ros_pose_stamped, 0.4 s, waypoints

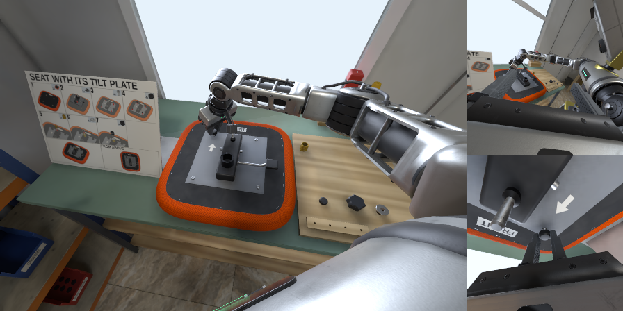R 580 -136 91, 33 11 -94, -33 94 0, 21. L 276 279 416, 21 -98 -7, -96 -22 17, 110. Base. Head -21 50. Camera 112 -28 517, 60 -23 -77, -36 -93 0
right_pose: {position: {x: 0.5800, y: -0.1360, z: 0.0911}, orientation: {x: -0.164, y: 0.971, z: 0.029, w: 0.172}}
right_gripper: {position: 0.0213}
left_pose: {position: {x: 0.2763, y: 0.2795, z: 0.4159}, orientation: {x: 0.606, y: -0.409, z: 0.490, w: 0.474}}
left_gripper: {position: 0.1100}
base: {forward: 0.0000, left: 0.0000, turn_left: 0.000}
head: {pan: -0.371, tilt: 0.873}

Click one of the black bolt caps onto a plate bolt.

right_pose: {position: {x: 0.5800, y: -0.1367, z: 0.0773}, orientation: {x: -0.164, y: 0.971, z: 0.029, w: 0.173}}
right_gripper: {position: 0.0000}
left_pose: {position: {x: 0.2764, y: 0.2795, z: 0.4158}, orientation: {x: 0.606, y: -0.409, z: 0.490, w: 0.474}}
